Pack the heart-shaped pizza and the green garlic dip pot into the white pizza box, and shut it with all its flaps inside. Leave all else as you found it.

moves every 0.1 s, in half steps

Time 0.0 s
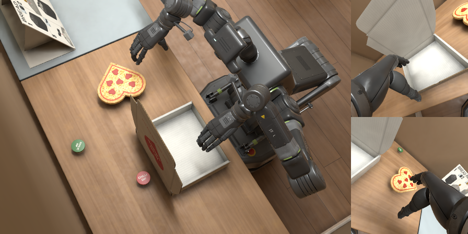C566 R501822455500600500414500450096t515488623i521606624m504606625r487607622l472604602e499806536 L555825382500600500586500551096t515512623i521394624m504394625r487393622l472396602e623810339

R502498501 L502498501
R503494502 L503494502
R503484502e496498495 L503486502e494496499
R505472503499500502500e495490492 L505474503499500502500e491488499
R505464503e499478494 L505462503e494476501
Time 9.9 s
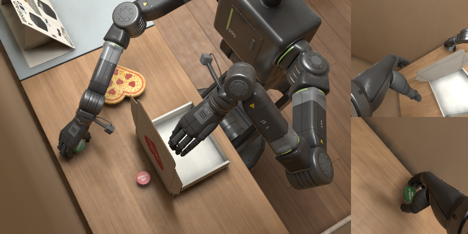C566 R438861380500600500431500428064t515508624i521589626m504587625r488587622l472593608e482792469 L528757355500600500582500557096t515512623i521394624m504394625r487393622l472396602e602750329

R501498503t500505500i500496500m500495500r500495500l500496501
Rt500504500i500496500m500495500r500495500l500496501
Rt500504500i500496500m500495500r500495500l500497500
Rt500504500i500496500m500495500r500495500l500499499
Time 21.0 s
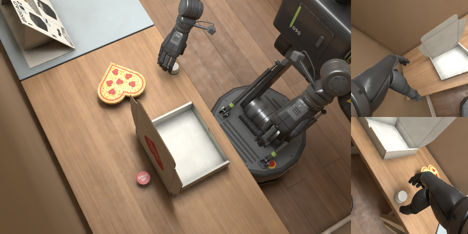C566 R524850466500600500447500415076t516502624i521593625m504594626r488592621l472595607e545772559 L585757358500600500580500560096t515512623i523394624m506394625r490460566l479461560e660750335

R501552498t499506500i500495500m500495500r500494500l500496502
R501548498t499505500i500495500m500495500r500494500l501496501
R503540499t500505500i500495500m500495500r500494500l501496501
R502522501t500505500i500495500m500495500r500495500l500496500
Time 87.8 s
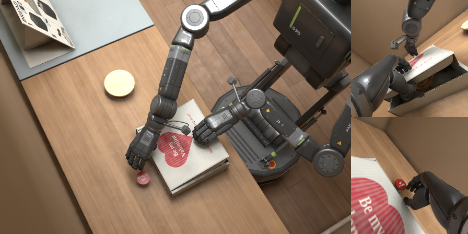C566 R496853364487597478452474416024t514528624i521567626m504567625r488568622l473570609e537787466 L547843389463590479579543544045t516481624i521422625m504421625r488422622l473420609e645816358

L504520500510500485500i500500501
L515514507508500486500t501491499
L521510511506500490500t501491499
Rt505491501 L527510514505500492500t500491499m500505501e504500498
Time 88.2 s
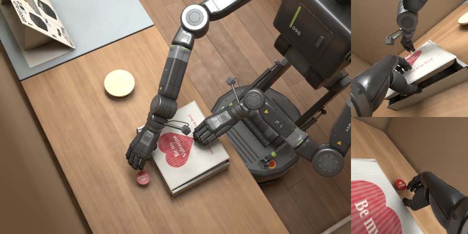C566 R496853364487597478452474416028t516524624i521567626m504567625r488568622l473570609e537786466 L549845390470594483582535545050t516484625i521419626m504416626r488422622l473420609e645816358

L528512515m500508500e507502497
Rt502496501 L525516516t499491499i500502499m500503499r500501500l500501500
Rt500499501 L522522514502500497500t500487498i500505499m500505498
Rt498503500 L517524511501500498500t500481496i499509499m500508498
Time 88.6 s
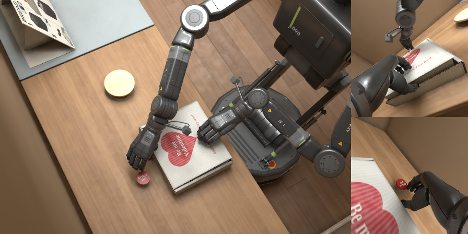C566 R497854364487597478452474416034t519518626i521567626m504567625r488568622l473570609e537787466 L554848392471594484582533546052t515483625i521418625m504414626r488423622l473421609e647817358

Rt497506499 L510522506t501474494i499514499m500510499r500501500
Rt497507499 L503520502t501478495i500513499m500508499
Rt497505499 L500520500t501484497i500510499r500502500l500502500
Rt499502500 L500516500t501492498i500507499r500504500l500504500
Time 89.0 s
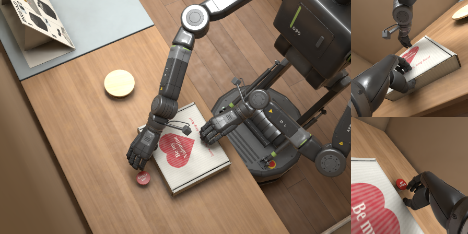C566 R497854365487597478452474416026t515526624i521567626m504567625r488568622l473570609e537787466 L555851393470594484582534546033t515471623i521424625m504422625r488424622l473421609e649819359

Lt500497499i500504499m500501500
Lt501500500i500503499
Lt500502501i500502500m500500501
L501514498t500503501
Rt501499500 Lt500504501i500501500
